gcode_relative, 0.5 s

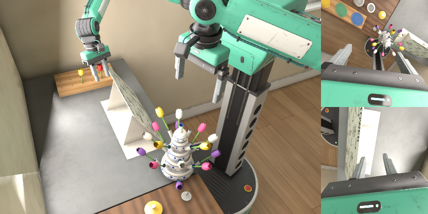R 486 -363 1112, 2 30 -95, 100 2 3, 42. L 541 178 1419, 1 -1 -100, 0 -100 1, 110. Base. Camera 988 508 1862, -51 -52 -69, -73 69 2

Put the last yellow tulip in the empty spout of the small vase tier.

T1 G91 G1 X-5.9 Y-110.8 Z-30.1 A4.5 B0.6 C3.7 S41.8
T2 G91 G1 X0.0 Y-0.4 Z0.0
